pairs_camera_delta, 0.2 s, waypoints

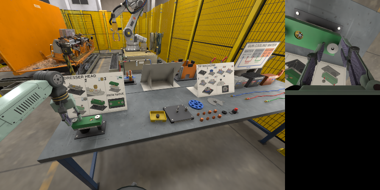R -385 136 535, 0 82 57, -86 29 -42, 42. Base. Camera 534, 0 -82 -57

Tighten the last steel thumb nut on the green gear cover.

position x=+0 y=-3 z=-2 | base forward=+0 left=+0 turn_left=+0.0
